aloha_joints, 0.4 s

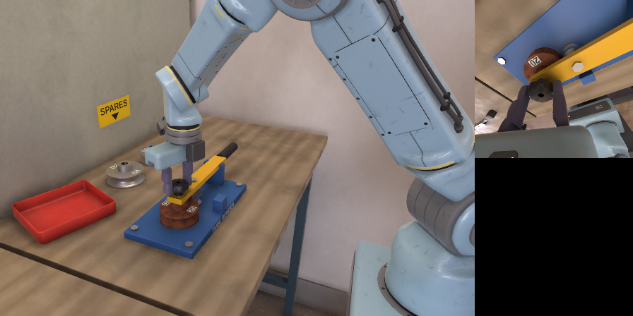R joints -31 36 -46 110 20 58 153, 530 -17 97, 0 1 -100, -37 -93 0, 37. Torso joints 505. Base. Camera 227 547 446, 30 -86 -42, -94 -34 4
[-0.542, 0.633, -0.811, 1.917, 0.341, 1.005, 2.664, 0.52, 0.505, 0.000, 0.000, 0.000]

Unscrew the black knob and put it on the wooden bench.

[-0.520, 0.626, -0.783, 1.910, 0.322, 0.998, 2.595, 0.00, 0.505, 0.000, 0.000, -0.001]
